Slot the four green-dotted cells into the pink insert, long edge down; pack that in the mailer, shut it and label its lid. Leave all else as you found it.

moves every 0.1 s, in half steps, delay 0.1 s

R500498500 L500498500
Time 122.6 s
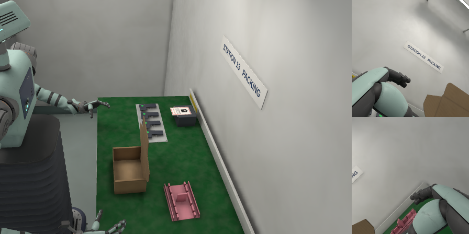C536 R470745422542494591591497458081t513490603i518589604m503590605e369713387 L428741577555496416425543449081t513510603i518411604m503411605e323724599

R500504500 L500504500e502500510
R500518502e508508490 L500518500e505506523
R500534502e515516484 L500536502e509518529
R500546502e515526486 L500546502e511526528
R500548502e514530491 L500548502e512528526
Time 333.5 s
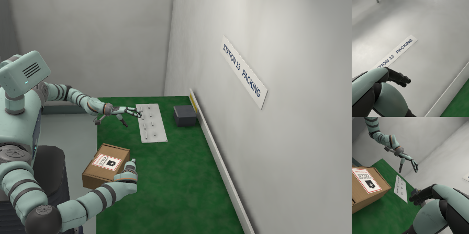C536 R481732463502593537507463593072t512498605i518581606m504584606e434683372 L474732552576565492436576510081t513510603i518412605m504410605e375738610

Rt500509499i500492499m500489500 L467504478515528501500
Rt500510500i500489500m500488500 L464504474515532501500
Rt500514500i500489500m500488500 L462506475516534501500
Rt500513500i500489500m500488500 L463506477516534501500
Rt500511500i500488500m500488500 L465506476516534501500
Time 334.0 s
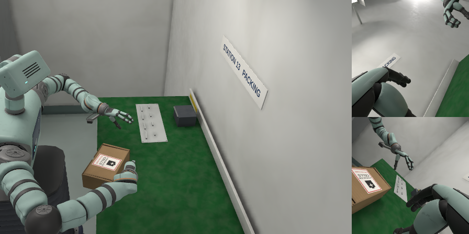C536 R481732463502593537507463593038t512515605i518566606m504567606e434683372 L464735545571567481443572539081t513510603i518412605m504410605e370726617

Rt500503500i500493500m500493500 L464506474517532503500
Rt501504499i500495499m500498499 L464506474517532503500
Rt500501500i500497500m500498500 L465506476516534501500
Rt500502499i500497499 L464504474515534501500
Rt501507498i500494499m500496499 L464504472515534503500
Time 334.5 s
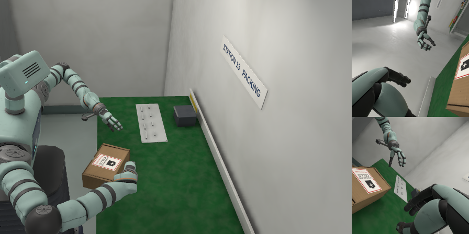C536 R481732463502593537507463593021t513523604i518556605m504558605e434683372 L455737538563572471458563566081t513510603i518412605m504410605e370710621

Rt500501500i500498500m500498500 L464506474517534503500
Rt500501500i500499500m500499499 L464506474516534501500
Rt500507499i500496499m500497500 L462506475516534501500
Rt500499500i500499500m500499500 L462504475517532503500
Rt500505499i500496499m500498500 L464504474517532503500
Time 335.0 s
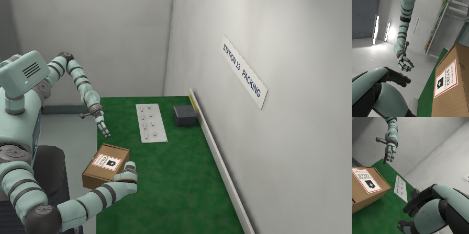C536 R481732463502593537507463593012t513528603i518551604m504555605e434683372 L445740530552578464482551584081t513510603i518412605m504410605e376694621

Rt500496501i500503501 L464506474517534503500
L464506472517534503500
L464506472519534502500
L464508472519534502500
L464512471516532501500
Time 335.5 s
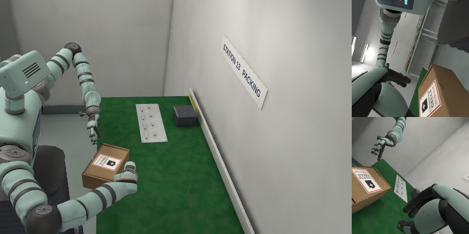C536 R481732463502593537507463593015t513526604i518553605m504553605e434683372 L435742523539584463509536593081t513510603i518412605m504410605e388678616

L464522464516530501500
L466532460515528501500
L475544458511520502500
L484552458506512501500
L488554460
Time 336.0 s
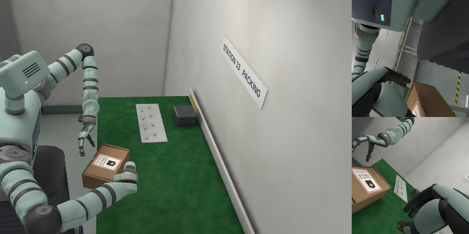C536 R481732463502593537507463593015t513526604i518553605m504553605e434683372 L427752513530589466531525592081t513510603i518412605m504410605e406673606

L491552463
L495540473
L496526482
L506518489
L517512493
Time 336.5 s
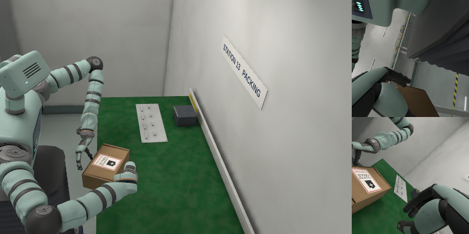C536 R481732463502593537507463593015t513526604i518553605m504553605e434683372 L426764505529589466533524591081t513510603i518412605m504410605e418686599

L521504494500496500500
L521498492500494500500
L520496490500492500500
L524498489500488498500t498500500
L528498488499486496500m498501501
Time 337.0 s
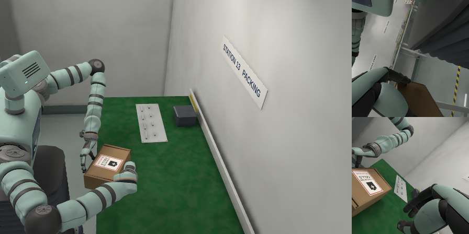C536 R481732463502593537507463593015t513526604i518553605m504553605e434683372 L432765502531589467528524593081t515510603i518412605m505410605e421688597

L530498488499484496500t497500500
L534498485499484496500t496501500m497501501e513504485
L536498487499482494500m497502501e513506483
L538498486500480492500t496500499e510514490
L536498489500480492500t496500499e510518490
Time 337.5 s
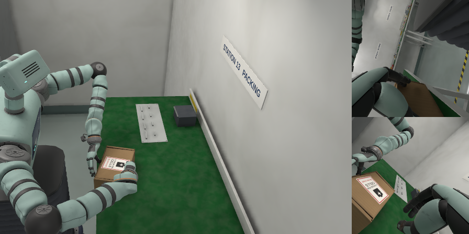C536 R481732463502593537507463593015t513526604i518553605m504553605e434683372 L441765498538588472514524596081t514511603i518412605m504409605e424690594

L537498491500480490500m498502500e510516488
L537498491500482488500t495500500
L533498493500482490500t497500500
L531498494502482489500m499501500
L530498496502484489500
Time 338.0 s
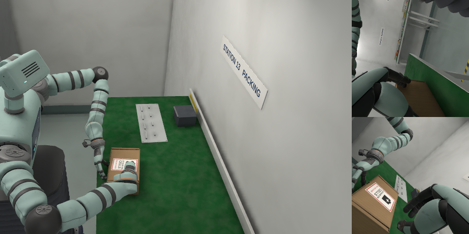C536 R481732463502593537507463593015t513526604i518553605m504553605e434683372 L451765496550584481499523597081t512511603i518412605m503410605e426695590

L524498497502486489500
L520498498500488492500t498500500
L516498499501492494500m499500500
L510498500501496496500
hold
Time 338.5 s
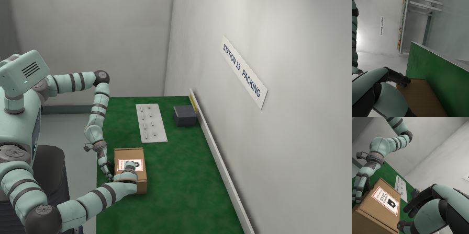C536 R481732463502593537507463593015t513526604i518553605m504553605e434683372 L457765495558580488490522597081t512511603i518412605m504410605e428698588

Lt499499500
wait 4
R498496502 Lt500499500
hold
Lt500498500
hold
Lt500498500
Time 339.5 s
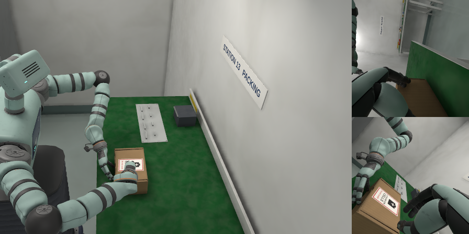C536 R481732463502593537507463593015t513526604i518553605m504553605e434683372 L458765495558580488490522597081t513508603i518412605m503411605e429698587

Lt500498500m500501500
Lt501499500
Lt500502501
hold
Lt500502500
Lt500501500
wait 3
R500502512
R505506524
R510514541 Lm500499500
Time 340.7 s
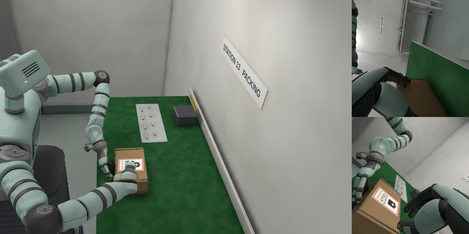C536 R481732464502593537507463593015t513526604i518553605m504553605e435683373 L458765495559580488490522597081t513511603i518412605m503411605e429698587

R517522554500502498500
R521526563
R520526569
R520526571502502500500
R520528569
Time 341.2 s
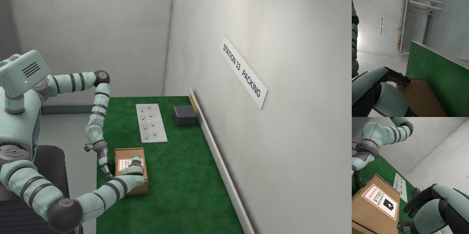C536 R486739478503593537507463593015t513525604i518553605m504553605e446687383 L458765495558580488490522597081t513510603i518412605m503410605e429698587

R518528568
R515526564500502498500
R507522558
R500518551
R495516546
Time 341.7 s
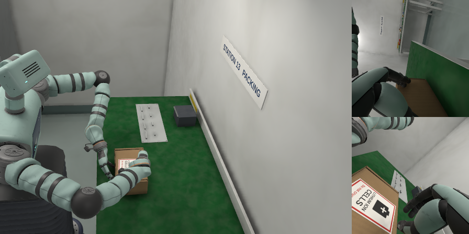C536 R491747496503593537508463592015t513525604i518553605m504553605e456692398 L458765495558580488490522597081t513510603i518412605m503410605e429698587

R494516542
R494512534 L498498500
R494508524
R494508513
R496510503 Lm500501500
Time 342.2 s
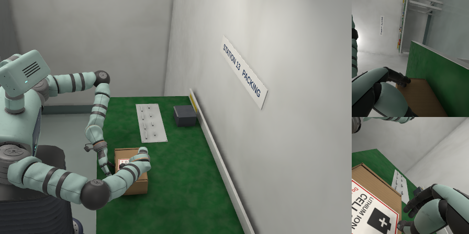C536 R491752507503593537508463592015t513525604i518553605m504553605e459695407 L458765495558580488490522597081t513510603i518412605m503410605e428698587

R498512498
R498508500
hold
R498502500t499499501
R498502500
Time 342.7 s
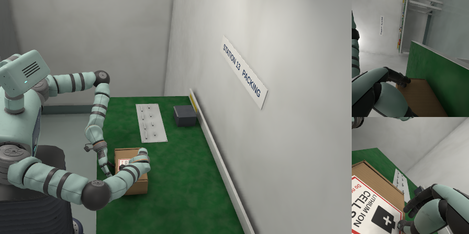C536 R490754507504593537508462592014t513526604i518553605m504553605e459696408 L458765495559580488490522597081t513510603i518412605m503411605e428698587

Rt499498501
Rt499497501
Rt499496501
R496502501
R487504498t499495501
R477504498
R471502498t501494501
R467502496t503493501
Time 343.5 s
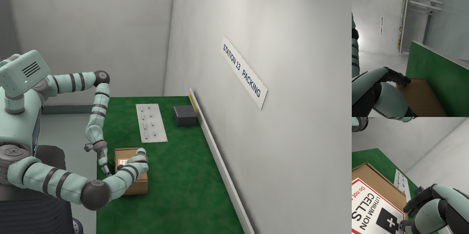C536 R488754507504593537508462592012t510528604i518553605m504553605e459695407 L458765495558580488490522597081t513510603i518412605m504410605e428698587

R464502495t503492501
R462502495t504492502
R460502496t504491502
R460502496
R462502495t504492502
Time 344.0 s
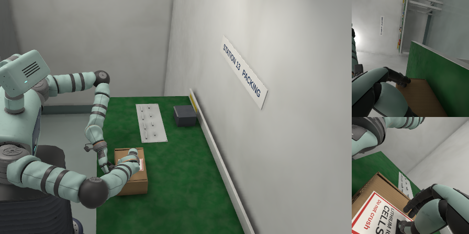C536 R479754505504593538508462592015t512526604i518553605m504553605e458690405 L458765495558580488490522597081t513510603i518412605m504411605e428698587

R462502495 Lm499500500
R463504497
R465504497
R469504496 L498498500500498498500
R473504495 Lm499499500
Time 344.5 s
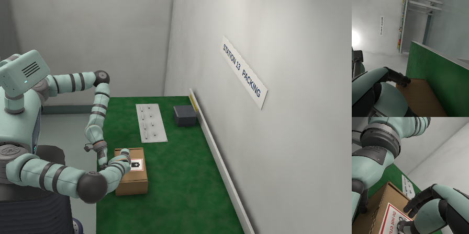C536 R470755504504593538508462592016t513525605i518553605m504553605e458685405 L457765495559580488490522597081t513510603i518412605m504410605e428698587

R477502498 L500496500500500500500
R484502499
hold
Lm499500500
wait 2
R500492502
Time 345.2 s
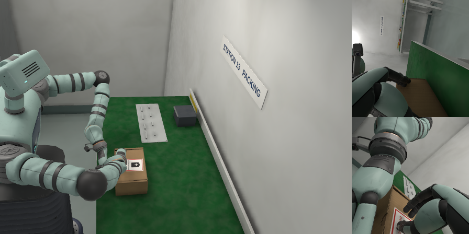C536 R467755504504593537508462592016t513525605i518553605m504553605e458682406 L458765495559580488490522597081t513510603i518412605m504410605e428698588

R509482504
R527482511t500498500
R547488519t498504499 Lm498501501
R558494527t498505499
R563496530t498505499
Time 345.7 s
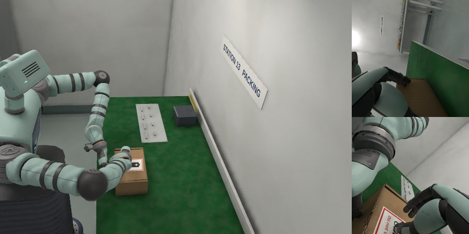C536 R473752506503593537508463592021t515520605i518553605m504553605e458684407 L458765495559580488490522597081t513510603i518412605m504410605e428698587

R560496527e511546522
R551496522 Lm499501500
R533504514
R516508507
R504510501
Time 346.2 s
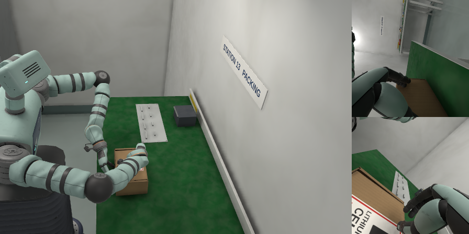C536 R488753513503593537508463592016t513525605i518553605m504553605e461694413 L458765495559580488490522597081t513510603i518412605m503410606e429698588

R498510500
R496506501 Lm499501499
R494504501
R488504500
R482504500t501497501
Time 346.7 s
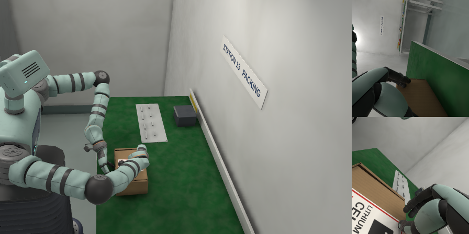C536 R489754513504593537508462592014t512527604i518553605m504553605e461695413 L458765495559580488490522597081t513510603i518412605m503411605e429699588

R473504499t502496501
R467502496t502494501
R462502495t502493502 Lm500501501
R462500495t503492502
R462500495t503492502
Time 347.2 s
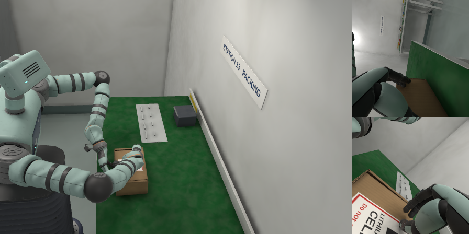C536 R482755512504593538508462592012t511528603i518553605m504553605e460692412 L458765495559580488490522597081t513510603i518412605m503410605e428699588

R462502495t503492502
R462502495
R462504495t502492502
R462504495
R462504495 Lm500501500
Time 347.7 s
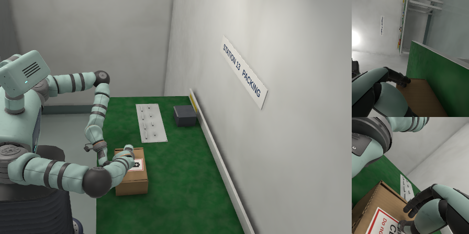C536 R473755511504593538508462592014t512527604i518553605m504553605e460685412 L458765495559580488490522597081t513510603i518412605m503410605e428699588

R467504496t503491501
R469504498
R475504497
R481502498
Rt503492502
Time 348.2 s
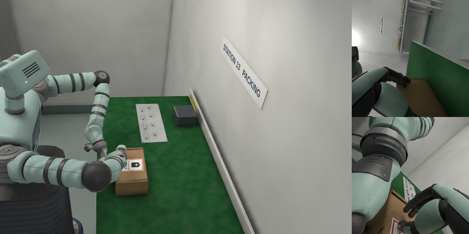C536 R466755510504593538508462592015t513525604i518553605m504553605e460681413 L458765495559580488490522597081t513510603i518412605m504411605e428699588

hold
hold
R504492499
R514484499
R535482489t500497500
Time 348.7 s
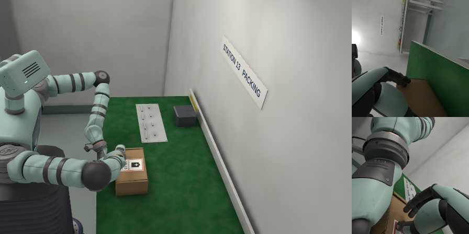C536 R466754510504593537508462592019t515522605i518553605m504553605e459680413 L458765495559580488490522597081t513510603i518412605m504411605e429699588

R553488477t498504499
R566492471t498506499
R571494468t498506499e492562461
R567496468e491560467 Lm499500501
R558498472
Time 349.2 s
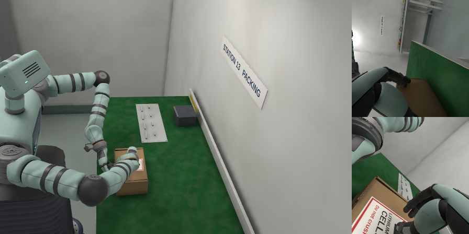C536 R481752504503593537508463592018t513523605i518553605m504553605e458689404 L458765495559580488490522597081t513510603i518412605m504411605e428698588

R540504484 Lm499499500
R522510496
R506512501
R498510500 L498498500
Lm499499500
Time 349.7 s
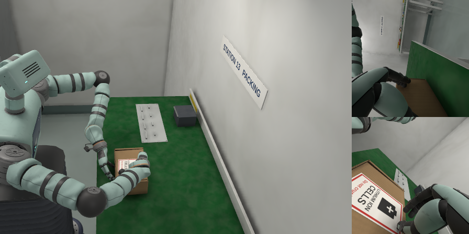C536 R491754500503593537508462592015t513525604i518553605m504553605e457698402 L458765495559580488490522597081t513510603i518412605m504411605e428698588

R492504502
R486502503t500497500
R480502502t501496501 Lm501500500
R473502499
R469502496t501494501
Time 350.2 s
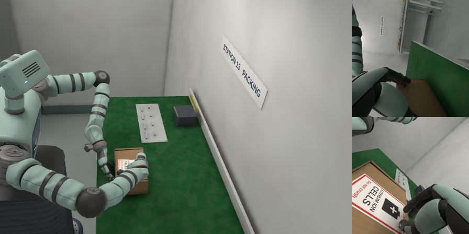C536 R489755500504593537508462592013t512528603i518553605m504553605e457697401 L458765495559580488490522597081t513510603i518412605m503410605e428699588

R465500497t502494502 Lm500501500
R461500498t502493502
R461500498t502493502
R460502496t502493502
R460502496
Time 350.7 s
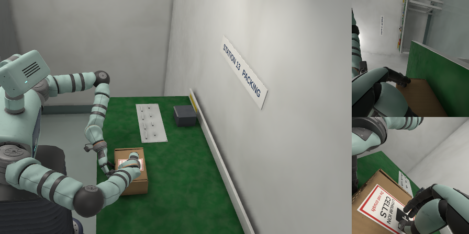C536 R481755499504593538508462592014t512527604i518553605m504553605e456693399 L458765495559580488490522597081t513510603i518412605m504410605e428699588

R461502498t503493501
R463502497
R463504497t503493501
R465504497t503493501
R469502498
